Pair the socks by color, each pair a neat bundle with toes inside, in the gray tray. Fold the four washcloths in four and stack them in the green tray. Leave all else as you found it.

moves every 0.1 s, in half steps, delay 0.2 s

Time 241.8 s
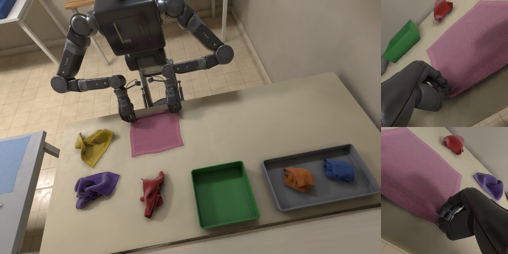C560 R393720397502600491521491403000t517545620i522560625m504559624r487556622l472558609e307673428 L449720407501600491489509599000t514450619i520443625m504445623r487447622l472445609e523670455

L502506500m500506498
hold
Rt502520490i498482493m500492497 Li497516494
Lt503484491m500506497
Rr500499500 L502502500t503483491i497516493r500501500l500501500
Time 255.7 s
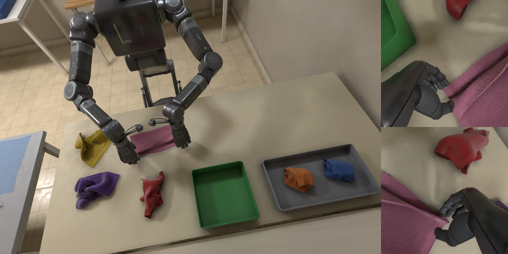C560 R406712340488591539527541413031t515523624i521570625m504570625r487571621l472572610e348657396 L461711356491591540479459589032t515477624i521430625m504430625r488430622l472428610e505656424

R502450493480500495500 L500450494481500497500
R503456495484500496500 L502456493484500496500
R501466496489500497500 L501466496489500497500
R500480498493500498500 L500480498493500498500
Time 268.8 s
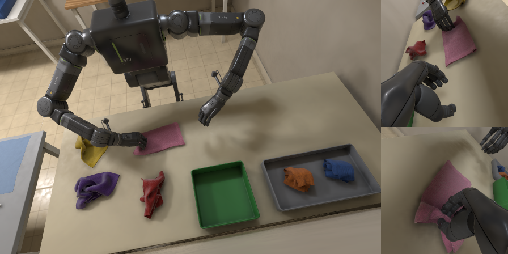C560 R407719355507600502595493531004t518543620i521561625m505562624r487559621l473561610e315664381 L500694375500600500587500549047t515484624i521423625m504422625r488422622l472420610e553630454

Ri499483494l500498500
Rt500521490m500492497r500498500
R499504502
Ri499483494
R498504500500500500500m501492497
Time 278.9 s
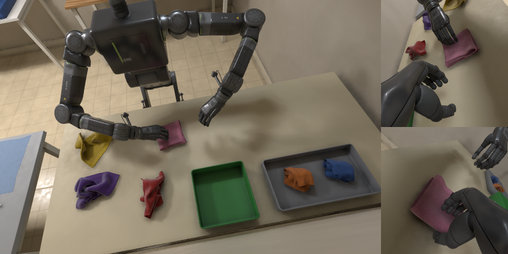C560 R434716363516599506594483531047t515516624i521577625m504578626r487578622l473580610e333672377 L500694375500600500587501549047t515484624i521423625m504422625r488422622l472420610e553630454

R500506500
R500504502
R500506502
Rt500503500i500498500m500497500r500497500l500499500
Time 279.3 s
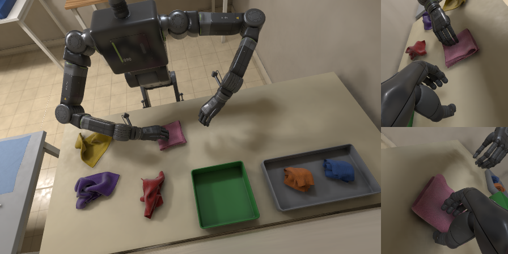C560 R434717363516599506594483531047t515516624i521577625m504578625r487578622l473580610e333672377 L500694375500600500587501549047t515484624i521423625m504422625r488422622l472420610e553630454

R500506502t501507500i500497500m500498500r500494500l500494500
R500504502t500502500i500498500m500498500r500498500l500500499
R500504502t500505499i500497500m500498500r500495500l500496500
R500502502t501517496i500491499m500494499r500495500l500495500
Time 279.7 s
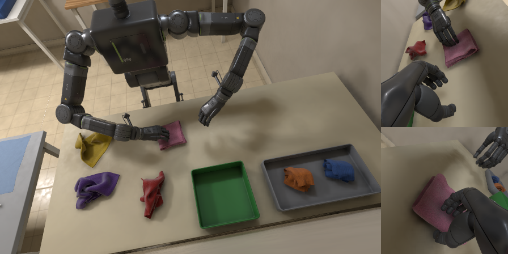C560 R435718363517598506594482531042t515519625i521576625m504576625r487576622l473578610e333673377 L500694375500600500587501549047t515484624i521423625m504422625r488422622l472420610e553630454

R502504501t502529492i500485497m500492498
R502504501t503528491i500483496m500490498r500495500l500496500
Rt502519493i500485496m500491498r500495500l500495500
R500504500t501514495i499486497m500492499r500494500l500494500
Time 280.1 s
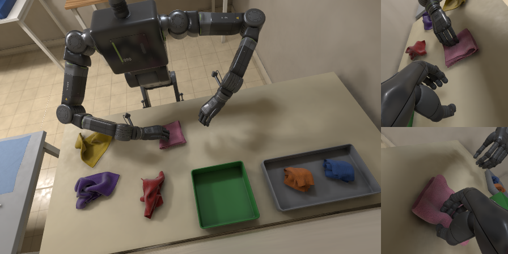C560 R436718363517598506593482531019t516535621i521568625m504571624r487571622l472572609e334673377 L500694375500600500587501549047t515484624i521423625m504422625r488422622l472420610e553630454

R500504502t501514494i499486496m501493499r500495500
R502506501t501515494i500485496m501492499r500495500l500496500
R502506501t501516492i500485495m500492498l500496500
R502504501t501517492i500484495r500496500
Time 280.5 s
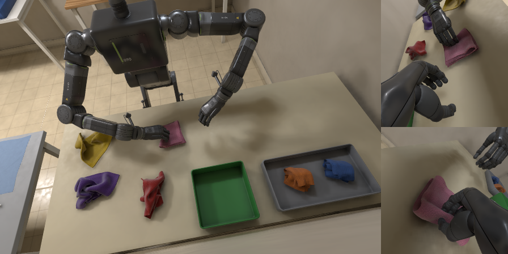C560 R437718364517598506593482531007t517542620i520564624m504565624r487564622l472566609e334673377 L500694375500600500587501549047t515484624i521423625m504422625r488422622l472420610e553630454

Rt501518492m500493498l500498500
R500506502i499484495m501493498l500498500
R502506501m501493498r500498499
Rt501519491i499483494m500492497r500497499l500498500
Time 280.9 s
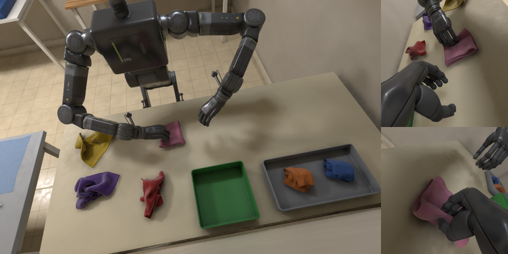C560 R437718364517598506593482531005t517542620i521563625m504562624r487561622l472562609e335673377 L500694375500600500587501549047t515484624i521423625m504422625r488422622l472420610e553630453

R502504501m500492498
Rt501520491
R500506502
Ri500483494m501492497r500499500l500499500
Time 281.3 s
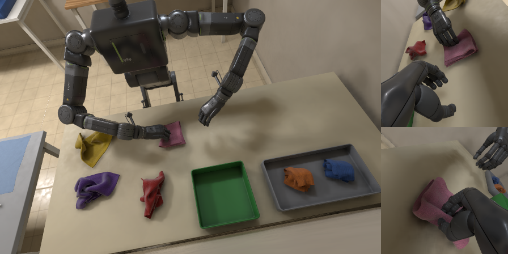C560 R438718364517598506594482531005t517542621i521562625m504561624r487558621l472560609e336673377 L500694375500600500587501549047t515484624i521423625m504422625r488422622l472420610e553630454

R498504500t501521490
Ri499482494r500499500
Rt501521490m500492497
Rr500499500
Rm500491497r500498500l500499500
hold
R498506500i500482493
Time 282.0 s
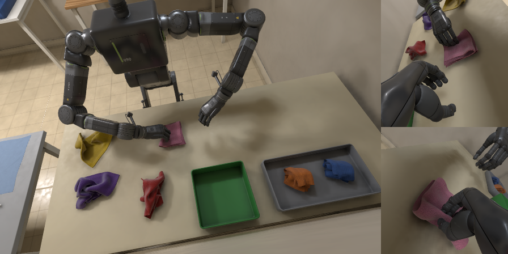C560 R439718364517598506593482531004t517542621i520562625m504561625r487557622l472558609e336673377 L500694375500600500587501549047t515484624i521423625m504422625r488422622l472420610e553630454

R500496502500500498500t502522490
R503480503501502496500
R507458504504504491500
R511440503505504488500t501522489i499481493r500499500l501499500
R511430503503506487500m501491496
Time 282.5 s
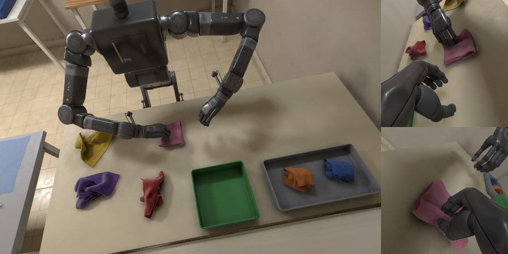C560 R439715365519598506593481530004t518542621i521562625m504560625r487556622l472558609e336673377 L500694375500600500587501549047t515484624i521423625m504422625r488422622l472420610e553630454

R511428503503512487500t501522489
R514426497503520487500r500499500
R516422490503528487500
R516420482501530485500m500490496
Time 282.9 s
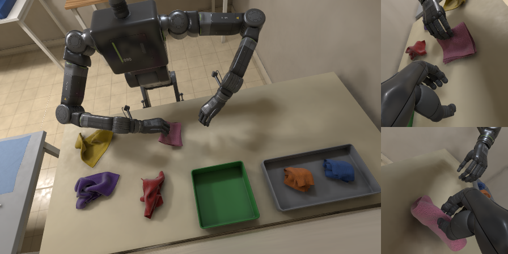C560 R442702365528596507593472523004t518542621i522562626m505560625r487556622l473557609e334672376 L500694375500600500587501549047t515484624i521423625m504422625r488422622l472420610e553630454

R517420475501530485500
R517424469501530487500t501523489
R516430465501528487500
R512442464500530490500i498481493r501499500l500499500
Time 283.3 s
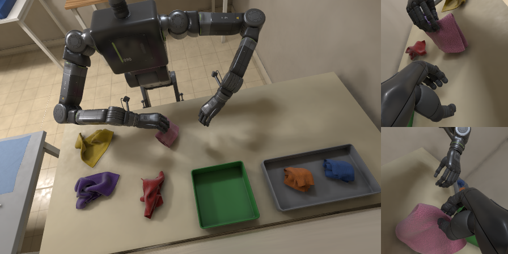C560 R446686361537593501593463504003t517543621i522562626m504561625r487555622l473557609e333670375 L500694375500600500587501549047t515484624i521423625m504422625r488422622l472420610e553630454

R507450461498534492500
R504458458499538496500r500498499
R502462452499540496500
R501466446499540496500i499480493
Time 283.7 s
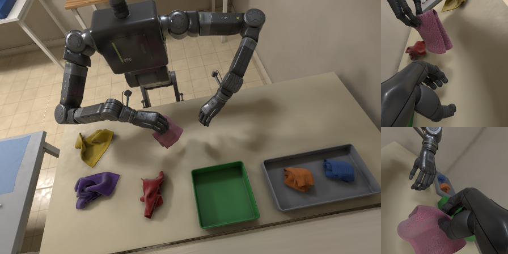C560 R449675353542591492589457484003t516543622i521562626m504561626r488555622l473556609e335669373 L500694375500600500587501549047t515484624i521423625m504422625r488422622l472420610e553630454

R502468442499538496500
R501470436498534499500i499480492m500489496
R500470434498534499500t503524489l500499500
R500474434498534499500t504524488m501488495r500498500
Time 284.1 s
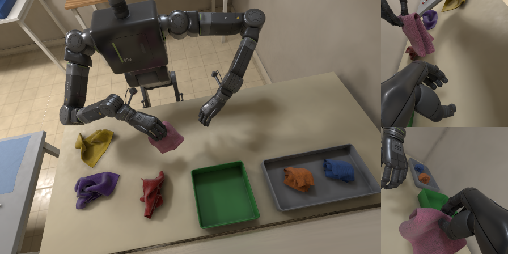C560 R450668342540590481581456461003t515542622i521561626m504561626r487554622l473556609e340670373 L500694375500600500587501549047t515484624i521423625m504422625r488422622l472420610e553630454

R498478435500534498500t504525488i499480492
R498480435498536499500
R499484436497538497500
R500490440498538499500
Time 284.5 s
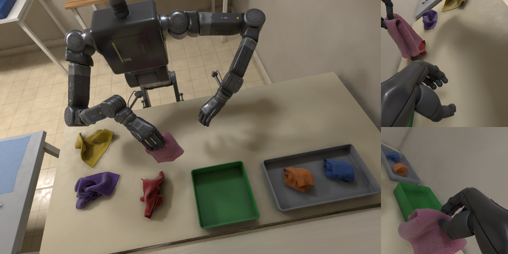C560 R450664327535589472569455444003t515542622i520561626m504561626r487554622l473555609e347669370 L500694375500600500587500549047t515484624i521423625m504422625r488422622l472420610e553630454

R500492442498536499500
R498492441498534499500e541490490
R497494439500536498500e543486489
R497494439500538500500
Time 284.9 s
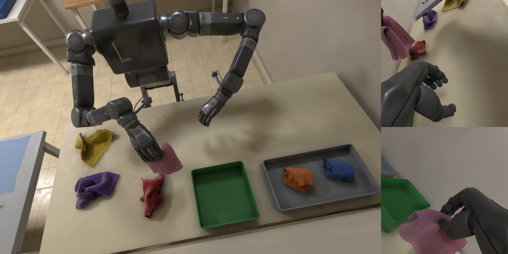C560 R450662315528588463552453429003t514543622i520561626m504561626r487554622l473555609e356669369 L500694375500600500587500549047t515484624i521423625m504422625r488422622l472420610e553630454

R498494441498538500500l500499500
R499494445498536500500
R498496449500534500500
R497496455500530500500
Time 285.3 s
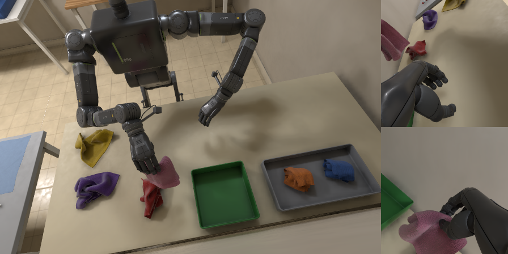C560 R449661302517588457533453418003t513542622i520560626m504561626r487554622l473554609e365666367 L500694375500600500587500549047t515484624i521423625m504422625r488422622l472420610e553630453

R495496464498524500500
R496496476498516500500
hold
hold
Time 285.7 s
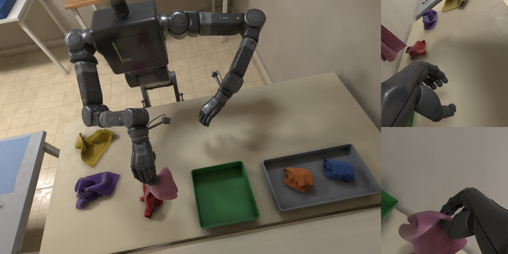C560 R449661293509588454517453413003t513542622i520560626m504561626r487554622l473554609e373663366 L501694375500600500587500549047t515484624i521423625m504422625r488422622l472420610e553630453

Ri500480492
R496498501500502500500
hold
hold
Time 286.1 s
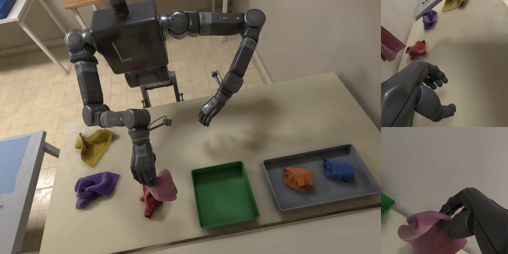C560 R449661292508588454515453413003t513542622i522560626m505561626r487554622l473554609e375662366 L500694375500600500587500549047t515484624i521423625m504422625r488422622l472420610e553630453

R499498502t505526487r501498499
hold
R499498504
R499496504
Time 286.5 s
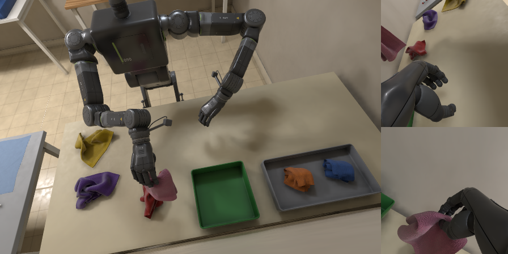C560 R449661292507588454514453413003t514542622i523559626m505561626r487554622l473554609e375662366 L500694375499600500587501549047t515484624i521423625m504422625r488422622l472420610e553630453

hold
hold
hold
hold
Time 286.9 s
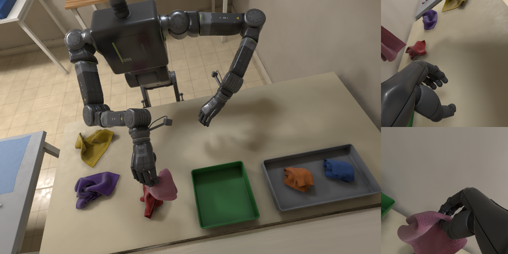C560 R449661293507588454514453413003t514542622i523559626m505561626r487554622l473554609e375662366 L500694375499600500587501549047t515484624i521423625m504422625r488422622l472420610e553630453

hold
hold
hold
hold
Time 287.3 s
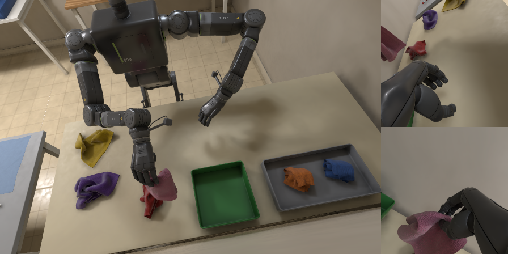C560 R449661293507588454514453413003t514542622i523559626m505561626r487554622l473554609e375662366 L500694375500600500587500549047t515484624i521423625m504422625r488422622l472420610e553630453

hold
hold
hold
hold
